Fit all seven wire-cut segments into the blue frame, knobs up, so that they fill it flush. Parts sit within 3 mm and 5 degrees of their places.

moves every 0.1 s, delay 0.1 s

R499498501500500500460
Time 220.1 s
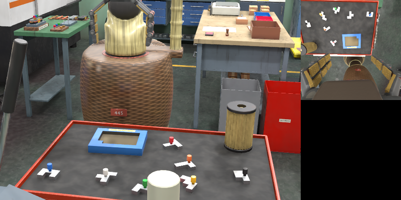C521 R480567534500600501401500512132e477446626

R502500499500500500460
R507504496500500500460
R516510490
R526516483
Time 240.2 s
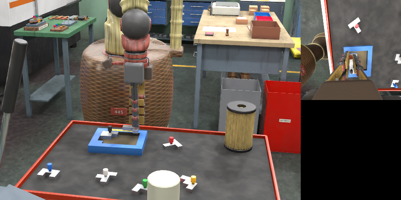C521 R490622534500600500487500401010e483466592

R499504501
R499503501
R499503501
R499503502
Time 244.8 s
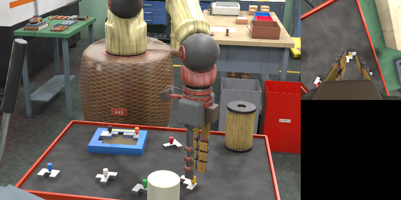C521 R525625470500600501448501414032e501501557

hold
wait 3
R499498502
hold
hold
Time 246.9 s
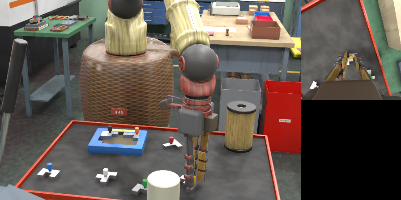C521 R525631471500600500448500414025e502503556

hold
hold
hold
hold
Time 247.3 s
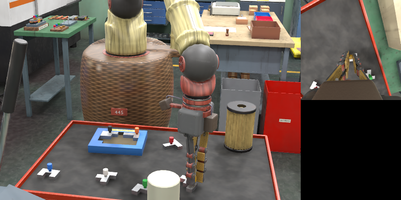C521 R525631471500600500448500414011e502503556

hold
hold
hold
hold
R500491501
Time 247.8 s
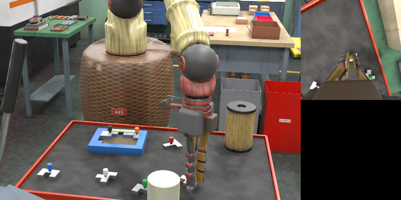C521 R525631471500600500448499414011e502503556

R499483502500501500500
R495471505500505500500
R490465510500511499500
R483466516500520499500
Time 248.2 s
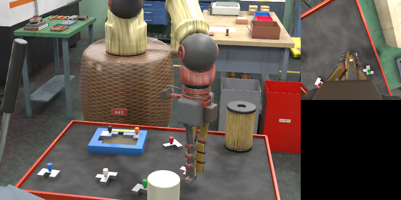C521 R524623472500600499444499417011e501499559

R478474521501528500500
R474483523501532500500
R473490524501534500500
R473494525501535500500
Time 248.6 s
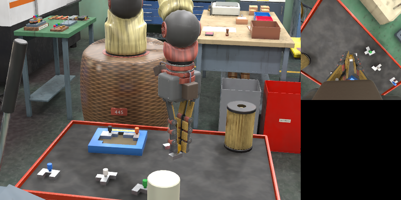C521 R514614480500600499415500447011e496487566

R473496526501535500500
R472498526501535500500
R472498526500535500500
R472498526501535500500
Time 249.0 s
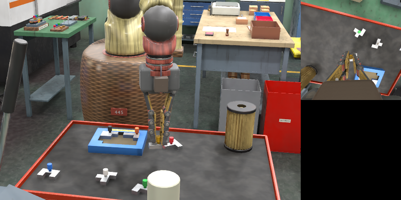C521 R503614491500600500400500498011e490479572

R473497526501535500500
R473498525501535500500
R473498525500535500500
R473498525500535500500
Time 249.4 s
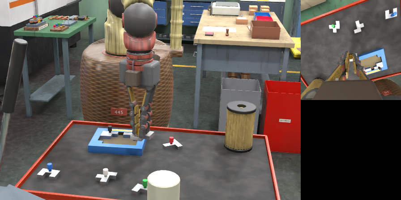C521 R491613501500600500412500548011e484474579

R473498526501535500500
R473498526501535500500
R472499526500535500500
R473499525500534500500
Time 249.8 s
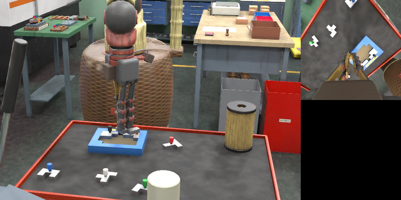C521 R480614512500600500449500586011e479469585

R474500524501533500500
R477502522501530500500
R480504519500526500500
R483506516500520500500
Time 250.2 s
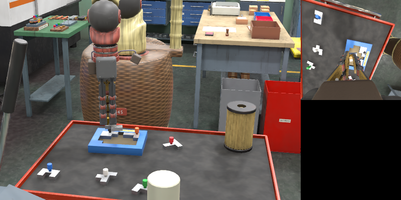C521 R471615521501600500489500599011e474466590

R487507512500515500500
R492509508500509501500
R497507503500504501500
R499503501
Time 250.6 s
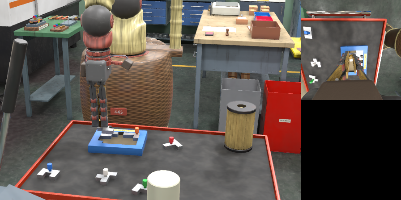C521 R465619526500600500513500599011e471467591

hold
hold
hold
hold
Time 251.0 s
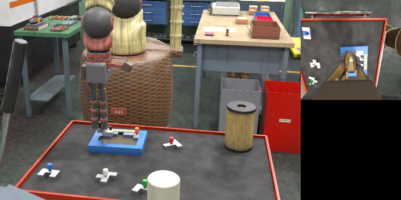C521 R465620525500600500514500599011e471467590

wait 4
R500499501
R501501501500501499500
R501503501
R499504501
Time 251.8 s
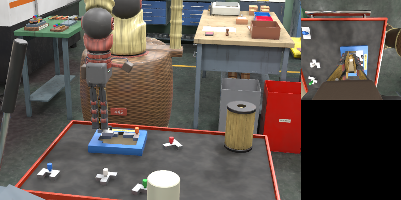C521 R465620525500600500514500599011e471468589

R499504501
R499504501
R499503501
R499503502
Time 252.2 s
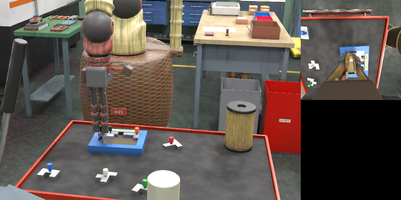C521 R465623525501600500514500599011e471469588

R499503502
R500504502
R500503501
R499502501
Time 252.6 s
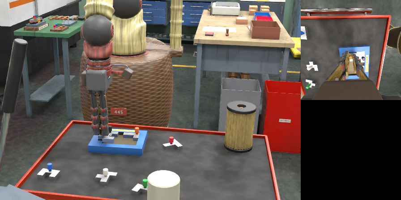C521 R465625525501600500514500599011e471470586

R499503501
R499504501
R499502501
R498500500
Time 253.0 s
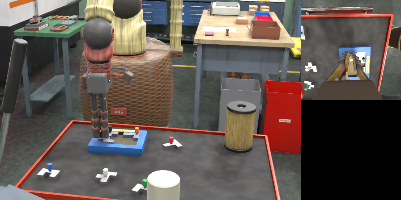C521 R465627525500600500514500599011e471471585

R497500500
R498500500
R498500500
R498500500
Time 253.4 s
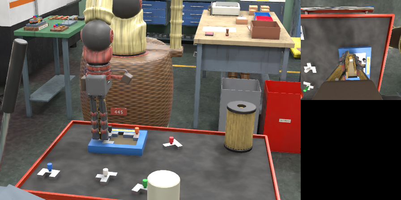C521 R465628525501600500514500599011e470472584

R499501501
hold
hold
R499500501
R499499501499501501510
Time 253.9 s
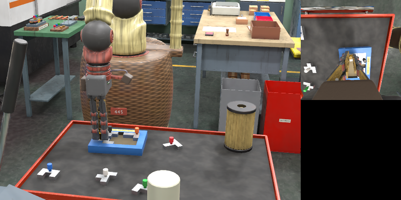C521 R465628525501600500514500599011e470472584

R499499501499501501509e499500493
R499499501500500500500e499501494
Re499502495
hold
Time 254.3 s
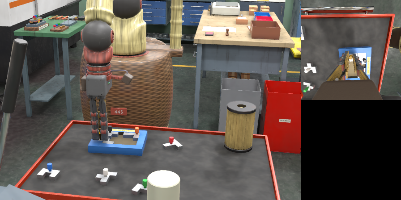C521 R465628525500600500514500599015e470472583

hold
R499497502
R499493501
R499488500499500500512
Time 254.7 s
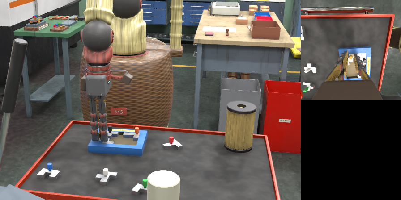C521 R465628525500600500514500599020e470472584

R501483498499501500500
R504482494500502500500
R510485482501505500500
R516489468500508500500
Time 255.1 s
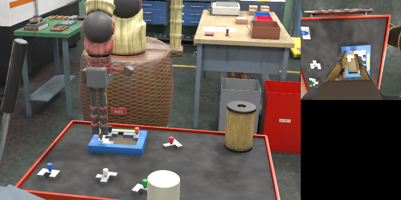C521 R466622523500600500517500599028e471469587

R522493457500510500500
R526496452500512499500
R527497450500513499500
R526497451499513500500
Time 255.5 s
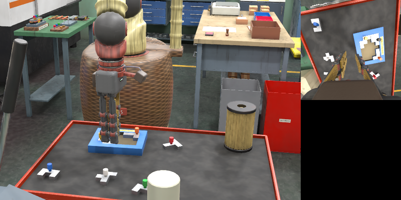C521 R476620503500600501532499595032e476474578

R526497451499513500500
R526498452499512499500
R525500453499512499500
R522503456499511499500
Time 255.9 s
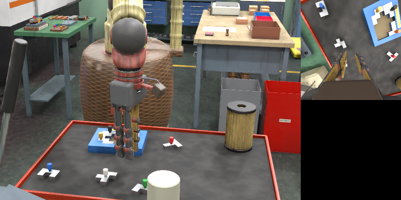C521 R488620482500600501550499587032e482484566

R518506465498509500500
R513508475498507500500
R508508487
R503507495499501499500
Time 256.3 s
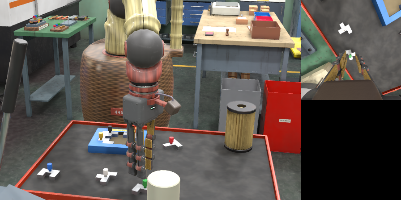C521 R496623467500600501560500580032e486496557

R499504500
R498500501
hold
hold
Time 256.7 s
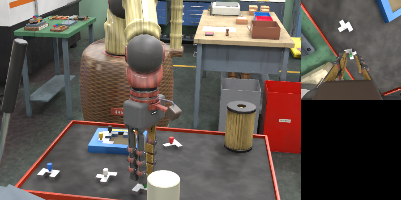C521 R496625466500600500560500580032e487499556

R499502501
R499505501500500500493
R499509501
R499510500
R499509501
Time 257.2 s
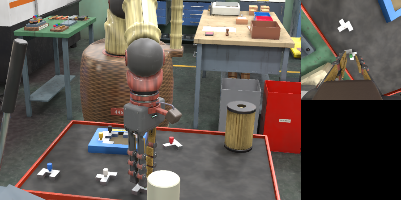C521 R496627466500600500560500580032e487501555

R499505501
hold
hold
R500498501500500500475
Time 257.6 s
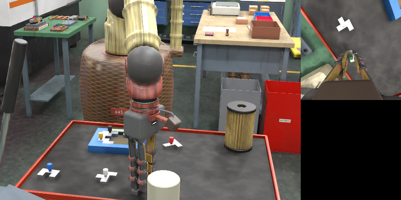C521 R496631466500600500560500580025e487503554

hold
hold
hold
hold
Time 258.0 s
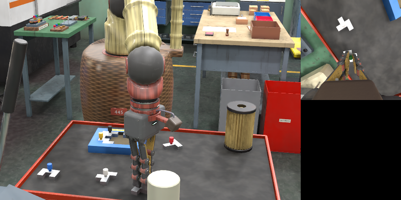C521 R496631466500600500560500580011e487503554

hold
hold
hold
hold
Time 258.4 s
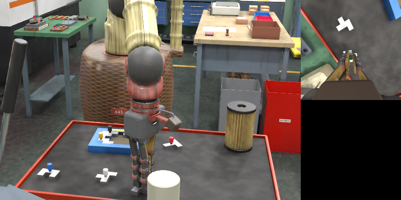C521 R496631466500600500560500580010e487503554

hold
R499497502
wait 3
R499491501
R499483502
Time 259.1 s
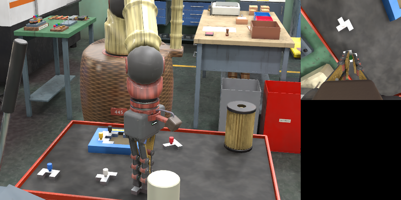C521 R496631466500600500560500580010e487503554

R497471506499496500500
R495465513500490500500
R491465523500481500500
R488473532500473500500
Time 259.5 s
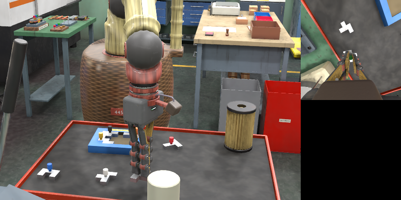C521 R495621468500600499555500584010e486495558

R486483537501469500500
R485490539501467501500
R484495540501465501500
R485497540501465500500
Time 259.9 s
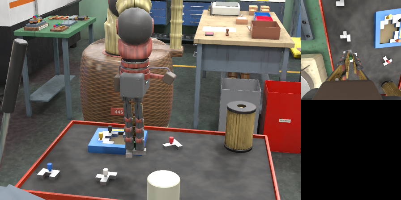C521 R491614481500600499520501598010e483482569

R485498540501465500500
R485498540501465501500
R484498540501465501500
R485498540500465500500
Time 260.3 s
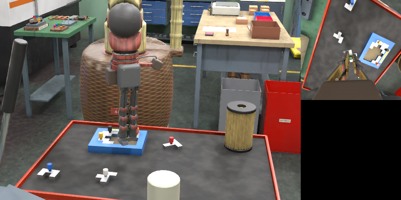C521 R484613498500600499468501595010e480473579

R485499539500466500500
R485500538501467501500
R487502534501470501500
R489504530501474500500
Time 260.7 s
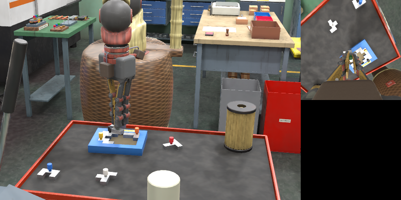C521 R477614517500600499421501562010e477467588

R491507524501479500500
R493508518500485500500
R496509511500491500500
R498507505
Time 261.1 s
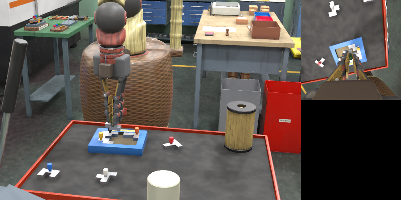C521 R474617527500600500406501534010e475465592

hold
hold
hold
R499498502
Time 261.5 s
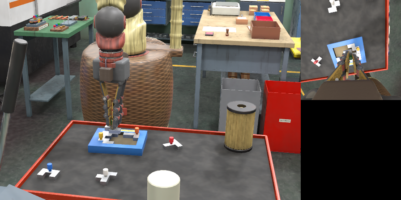C521 R473620528500600500405500531010e475466591

hold
hold
hold
R499499501
hold
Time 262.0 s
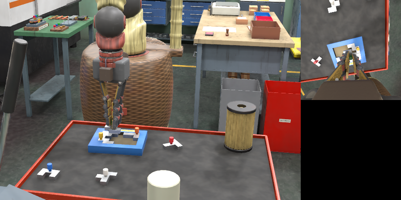C521 R473620528500600500405500531010e475466591

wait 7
R499499501
R499501501
R499503502
R499504502
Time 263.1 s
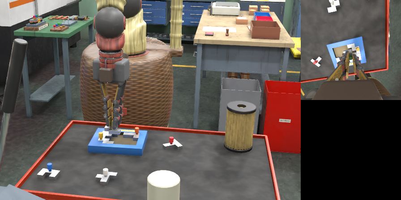C521 R473620528500600500405500531010e475467591

R500504501
R500503501
R499503501
R499503501
